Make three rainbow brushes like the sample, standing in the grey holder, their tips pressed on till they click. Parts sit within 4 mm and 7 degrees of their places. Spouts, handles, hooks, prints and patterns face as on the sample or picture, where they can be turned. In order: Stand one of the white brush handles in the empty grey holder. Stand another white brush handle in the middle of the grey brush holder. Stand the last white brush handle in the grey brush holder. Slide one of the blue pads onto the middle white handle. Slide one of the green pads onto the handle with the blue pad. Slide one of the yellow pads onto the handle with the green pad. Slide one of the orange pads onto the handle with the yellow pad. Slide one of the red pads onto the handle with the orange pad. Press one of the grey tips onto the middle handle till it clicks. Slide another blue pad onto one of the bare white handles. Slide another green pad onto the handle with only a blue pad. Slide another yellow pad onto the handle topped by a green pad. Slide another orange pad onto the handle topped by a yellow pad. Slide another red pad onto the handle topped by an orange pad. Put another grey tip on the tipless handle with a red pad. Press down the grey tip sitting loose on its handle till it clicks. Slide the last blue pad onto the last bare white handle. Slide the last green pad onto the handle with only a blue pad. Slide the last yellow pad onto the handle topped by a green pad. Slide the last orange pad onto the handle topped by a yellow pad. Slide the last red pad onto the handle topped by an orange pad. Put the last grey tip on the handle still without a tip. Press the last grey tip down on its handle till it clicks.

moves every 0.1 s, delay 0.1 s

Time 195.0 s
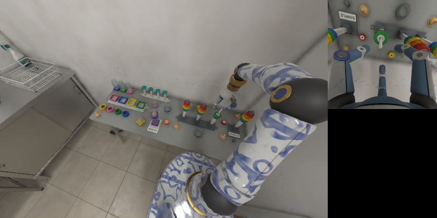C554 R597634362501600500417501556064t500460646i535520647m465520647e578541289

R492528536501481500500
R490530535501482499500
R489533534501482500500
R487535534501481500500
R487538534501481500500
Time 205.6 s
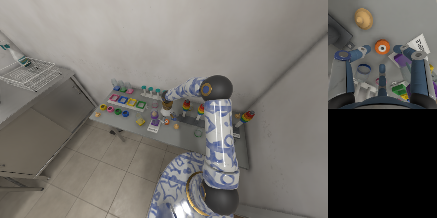C554 R511679363500600500400500496059t500462646i532519647m468519646e547560318

R500522499t500504500i496497500m504498500
R500512499t500504500i495497500m504498500
Rt500504500i495497500m504498500
Rt500504500i495497500m504498500
Rt500504500i495497500m504498500
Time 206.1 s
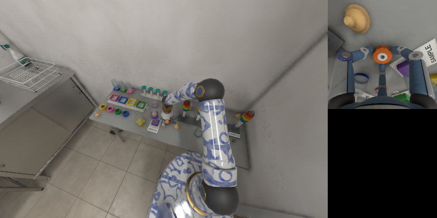C554 R511688363500600500400500496047t500468646i526515647m473516646e545566321

Rt500499500i499499499m500499500
Rt500503499i495497498m504497498
Rt500506498i491495496m509495497
Rt500510497i489494496m512494496
R500497500m511495496
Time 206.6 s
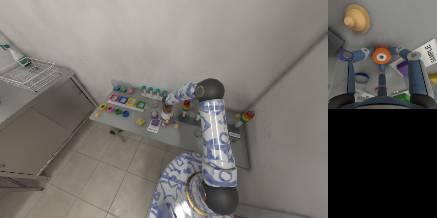C554 R511688363500600500400500496042t500469646i524513646m474514646e545566321

R501485500
R503471498500502500500t500508498
R510460492500506500500
R518456486499510500500
R527457481499514500500
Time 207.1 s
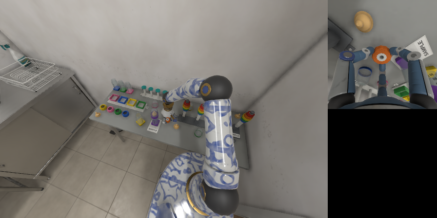C554 R513677361500600501400500500041t500470646i523513646m475514646e548558316

R532461479499515500500
R536463479499514500500
R537463480499512500500
R538464482499511500500
R539465484499510500500
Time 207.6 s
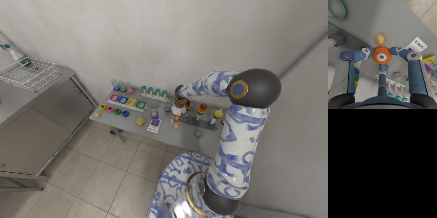C554 R530656350500600500403500525041t500470646i523513646m475514646e557540296

R541465485499509500500
R543466486499509500500
R544468491499509499500
R547471495499510499500
R550475501499510500500
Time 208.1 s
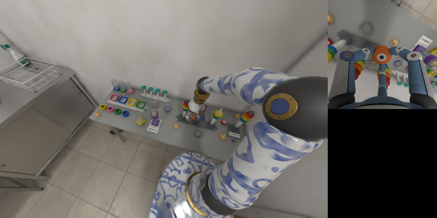C554 R552637343500600500409500542041t500470646i523513646m475514646e560530276

R551479506499510500500
R551485513500510499500
R551490517500510499500
R550493519500510499500
R548496520500509499500
